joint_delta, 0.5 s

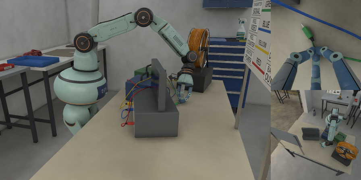R joints -8 56 74 147 -57 130, 572 -25 18, -7 -46 -89, 15 87 -46, 0, tips 0 -7 149, 6 3 148, -5 3 148. Torso joints 297. Base. Camera 627 -1192 493, -26 90 -34, 96 27 0

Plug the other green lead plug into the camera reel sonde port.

R538544406473524351511t500517490i482490488m518489488 B500500500
